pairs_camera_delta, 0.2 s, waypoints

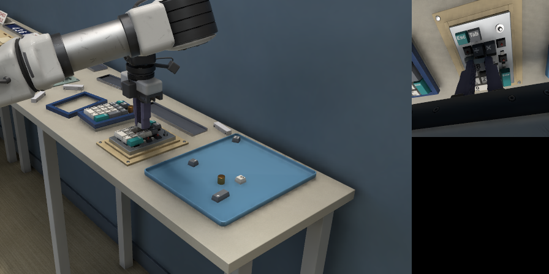R -158 -37 1256, -3 89 45, 65 36 -67, 17. Base. Camera 593, 3 -89 -45

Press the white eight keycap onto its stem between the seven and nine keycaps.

position x=+0 y=+2 z=-1 rotation rx=-0.2 ry=-0.1 rz=+0.1 grip=-4 | base forward=+0 left=+0 turn_left=+0.0
